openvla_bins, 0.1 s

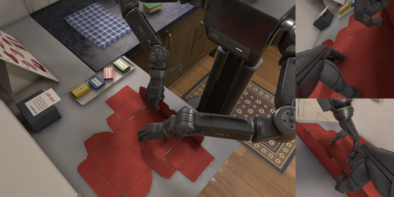R 50 29 951, 18 74 65, -38 66 -65, 17, tips 13 19 91, 14 59 92, 6 37 62, -8 34 55, -18 33 50. L 23 147 909, -4 57 82, 98 20 -9, 80, tips 13 7 103, 18 -85 105, 3 -86 105, -10 -86 102, -24 -85 87. Base. Camera 841, 2 -57 -82

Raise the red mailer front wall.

127 124 128 130 128 128 118 127 122 130 128 133 130 128 128 128 128 128 128 128 128 128 128 128 128 128 128 128 205 128 128 128 128 128 128 128 128 128 128 128 128 128 128 128 128 128 128
